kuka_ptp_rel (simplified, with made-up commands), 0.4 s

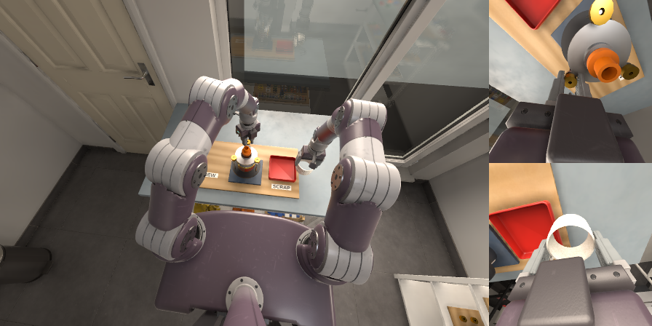R joints 7 47 30 79 0 24 -7, 483 -241 103, 0 0 -100, -1 -100 0, 84. L joints -17 42 24 74 0 40 -124, 513 53 195, 0 -1 -100, -64 77 -1, 24. Torso joints 847. Base. Head 7 60. Camera 11 6 885, 49 6 -87, 12 -99 0

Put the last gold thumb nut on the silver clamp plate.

R: PTP_REL {A1 0.02, A2 0.08, A3 -0.04, A4 -0.09, A5 0.02, A6 0.06, A7 -0.04}
R: GRIP(74.2)
L: PTP_REL {A1 -0.08, A2 0.54, A3 -0.23, A4 -0.75, A5 -0.12, A6 0.78, A7 -37.89}
L: GRIP(39.2)
